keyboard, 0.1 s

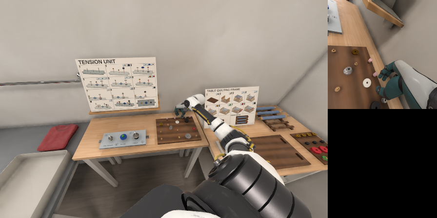R 129 612 600, 0 100 0, -73 0 68, 22, tips 15 28 125, 24 65 126, 6 65 125, -10 40 66, -21 39 60. Base. Head -37 41. Camera 1483, 1 67 74, 100 -1 0

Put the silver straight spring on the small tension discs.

> d5 w2 x1
